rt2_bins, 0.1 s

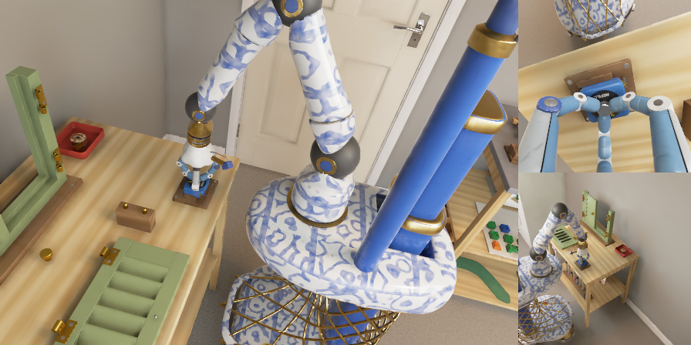R 390 -42 42, 1 -1 -100, 75 66 0, 15, tips 0 -16 132, 14 7 131, -13 7 132. Base. Camera 192 709 823, 3 -73 -68, -97 -17 14

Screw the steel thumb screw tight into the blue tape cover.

0 129 129 128 129 126 84 254 128 128 128 128 128 128 128 128 128 128 128 128
